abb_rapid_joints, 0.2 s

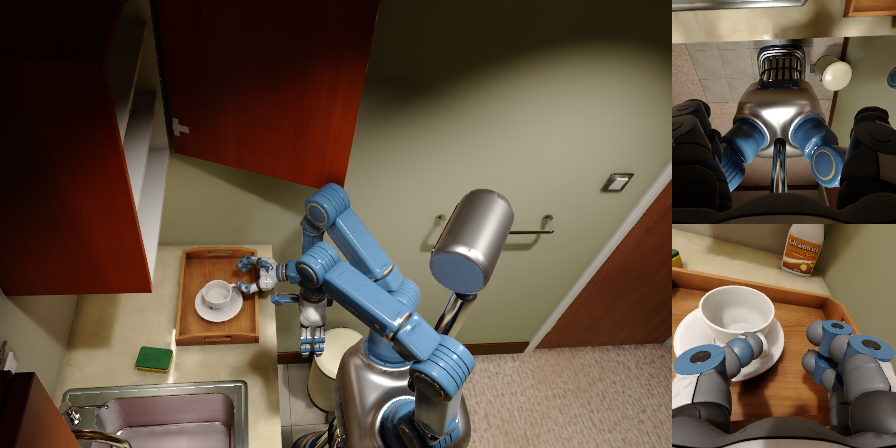R joints 29 38 -22 133 -34 -74 76, 446 -426 101, 93 -18 -31, -13 -97 19, 34, tips 0 -29 116, 15 28 117, -16 28 117. L joints -65 16 -20 87 -9 93 136, 308 -35 451, 0 0 -100, 0 -100 0, 115, tips 0 72 116, 15 -71 117, -15 -71 117. Torso joints 267. Camera 472 614 1532, -18 -65 -74, -98 14 13
T_ROB_R: MoveAbsJ [29.5,37.6,-21.5,132.6,-33.5,-73.9,75.7], vmax, fine, tool0;
T_ROB_R: g_MoveTo 34.3;
T_ROB_R: Set_thumb [0.0,-29.4,115.6];
T_ROB_R: Set_index [15.2,27.5,117.5];
T_ROB_R: Set_middle [-15.5,27.5,117.0];
T_ROB_L: MoveAbsJ [-65.1,15.6,-19.6,87.1,-8.7,92.6,136.2], vmax, fine, tool0;
T_ROB_L: g_MoveTo 114.6;
T_ROB_L: Set_thumb [0.0,72.0,115.6];
T_ROB_L: Set_index [15.2,-70.7,117.3];
T_ROB_L: Set_middle [-15.2,-70.7,117.3];
Set_torso [267.3];

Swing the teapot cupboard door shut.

T_ROB_R: MoveAbsJ [27.1,32.3,-21.7,134.8,-32.0,-68.9,75.7], vmax, fine, tool0;
T_ROB_R: g_MoveTo 35.1;
T_ROB_R: Set_thumb [0.0,-29.5,115.6];
T_ROB_R: Set_index [14.9,28.3,117.7];
T_ROB_R: Set_middle [-15.5,28.0,117.6];
T_ROB_L: MoveAbsJ [-65.0,15.7,-19.6,87.1,-8.7,92.5,136.2], vmax, fine, tool0;
